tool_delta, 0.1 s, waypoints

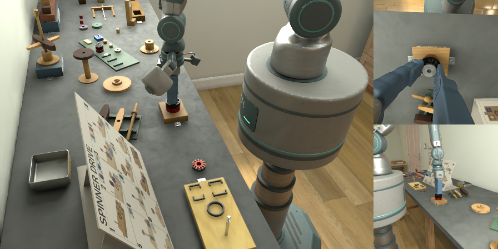R -34 633 894, 0 100 0, 1 0 -100, 27. Base. Camera 704, 1 64 77, 100 -2 0

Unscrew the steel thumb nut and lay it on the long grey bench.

R512494499500501391473 B501500500
